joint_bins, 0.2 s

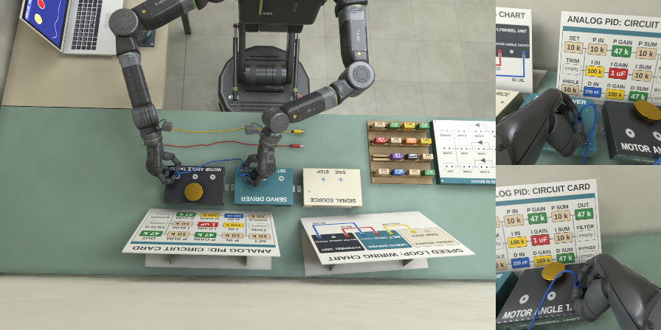R joints 93 61 -89 79 86 -30 55, 677 -344 892, 30 59 -75, 92 -38 6, 3, tips 18 33 107, 19 57 108, 6 45 64, -10 43 56, -22 42 51. L joints 91 7 -85 72 37 -58 112, 678 -111 892, 26 -58 -77, -93 -37 -3, 3, tips 18 -33 107, 19 -57 108, 7 -45 64, -10 -43 56, -22 -42 51. Torso joints 194. Base. Camera 948 -136 2066, -26 3 -97, -1 100 3

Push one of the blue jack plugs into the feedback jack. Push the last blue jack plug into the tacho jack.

124 127 128 126 128 132 127 1 129 129 127 128 128 127 128 128 127 128 128 128 128 128 128 124 127 127 126 124 131 129 0 128 128 128 128 128 128 128 128 127 128 128 128 128 128 128 128 128 128 128
